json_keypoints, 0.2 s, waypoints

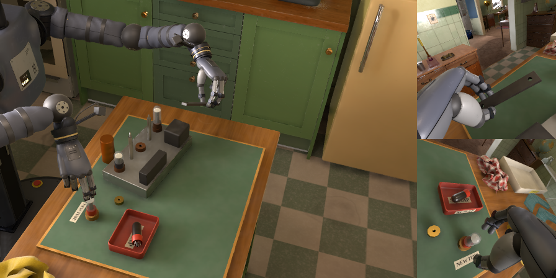R 457 -368 120, 0 0 -100, 63 -78 0, 48, tips 14 15 125, 24 78 126, 6 78 126, -10 40 66, -21 39 59. L 716 -16 198, -1 -52 -86, -86 45 -26, 15, tips 14 -32 124, 24 -62 126, 6 -63 125, -10 -43 55, -22 -42 51. Camera 881 -1162 1073, -10 74 -66, 98 19 7
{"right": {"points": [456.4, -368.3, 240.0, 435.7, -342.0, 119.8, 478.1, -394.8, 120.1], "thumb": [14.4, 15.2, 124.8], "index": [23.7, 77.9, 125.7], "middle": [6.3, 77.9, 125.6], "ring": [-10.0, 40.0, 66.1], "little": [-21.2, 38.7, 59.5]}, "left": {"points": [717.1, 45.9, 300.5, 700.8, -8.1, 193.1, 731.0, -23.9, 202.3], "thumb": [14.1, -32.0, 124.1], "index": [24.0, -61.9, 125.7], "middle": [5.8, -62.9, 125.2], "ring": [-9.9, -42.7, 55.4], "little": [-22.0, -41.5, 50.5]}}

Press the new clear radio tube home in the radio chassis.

{"right": {"points": [460.9, -370.9, 234.8, 442.0, -347.1, 114.7, 480.7, -395.2, 114.9], "thumb": [15.4, 20.2, 124.8], "index": [23.7, 72.9, 125.7], "middle": [6.3, 72.9, 125.6], "ring": [-10.1, 40.2, 65.7], "little": [-20.8, 38.8, 59.5]}, "left": {"points": [717.2, 45.8, 300.5, 707.3, -11.5, 195.0, 724.7, -20.6, 200.3], "thumb": [16.0, -47.9, 119.2], "index": [22.2, -52.5, 122.7], "middle": [6.1, -55.6, 122.2], "ring": [-10.1, -42.1, 55.9], "little": [-21.7, -41.5, 50.4]}}
